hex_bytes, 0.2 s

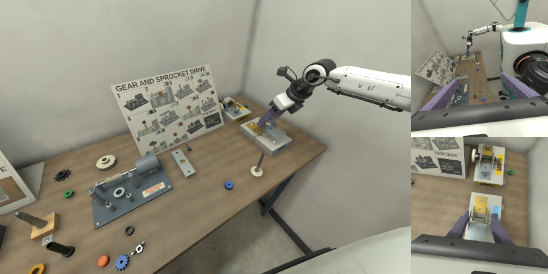R 258 394 514, -21 91 35, 85 0 52, 58. L -313 116 -20, 76 45 46, 51 2 -86, 128. Base. Head -17 43. Camera 1361, 0 69 73, 100 0 0

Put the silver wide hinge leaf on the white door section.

7EF83783481580C7FDA0D800800800800800800000800800800800800
